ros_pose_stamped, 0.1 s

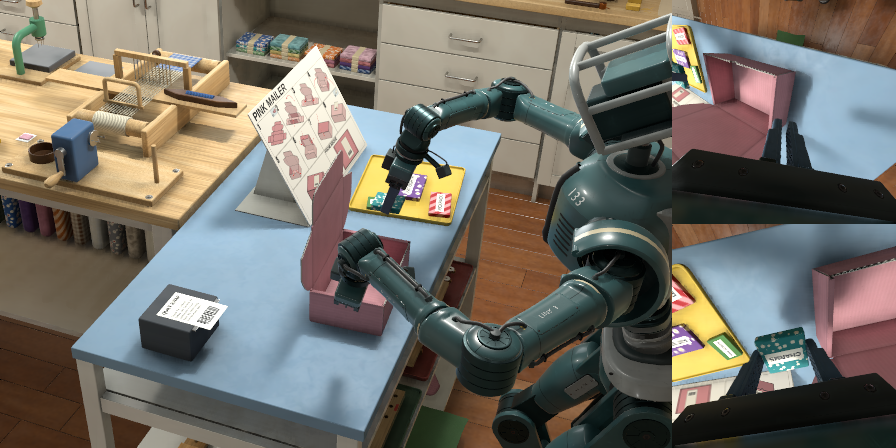R 498 -174 125, 27 -1 -96, 3 100 0, 58. L 486 198 146, 15 -51 -85, 11 86 -50, 8. Base. Camera 195 1510 1199, 20 -81 -56, -97 -26 3
right_pose: {position: {x: 0.4976, y: -0.1738, z: 0.1251}, orientation: {x: 0.017, y: 0.991, z: -0.002, w: 0.136}}
right_gripper: {position: 0.0584}
left_pose: {position: {x: 0.4864, y: 0.1982, z: 0.1455}, orientation: {x: 0.034, y: 0.960, z: -0.263, w: 0.087}}
left_gripper: {position: 0.0083}
base: {forward: 0.0000, left: 0.0000, turn_left: 0.000}

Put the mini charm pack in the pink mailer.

right_pose: {position: {x: 0.4994, y: -0.1117, z: 0.1261}, orientation: {x: 0.017, y: 0.991, z: 0.000, w: 0.136}}
right_gripper: {position: 0.0488}
left_pose: {position: {x: 0.4865, y: 0.1980, z: 0.1452}, orientation: {x: 0.034, y: 0.960, z: -0.263, w: 0.087}}
left_gripper: {position: 0.0092}
base: {forward: -0.0001, left: 0.0001, turn_left: 0.000}
